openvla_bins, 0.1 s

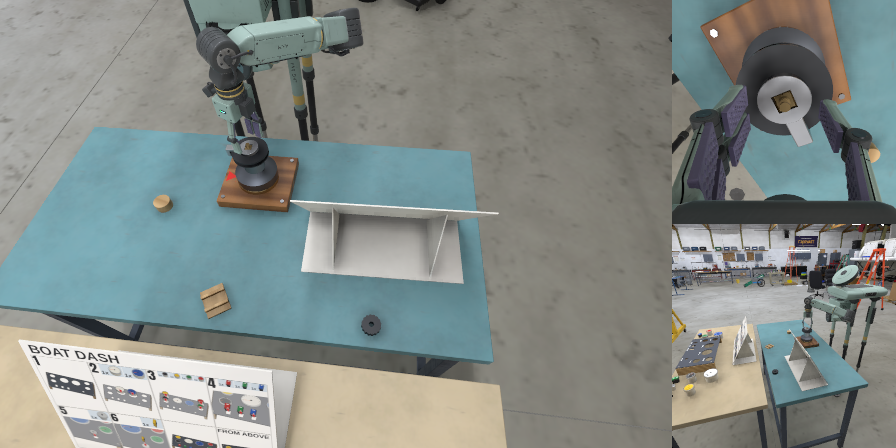R -237 -224 930, 1 53 85, -49 75 -46, 63. Base. Camera 858, -3 -53 -85

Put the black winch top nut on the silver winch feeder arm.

128 127 126 128 128 128 133 128 128 128
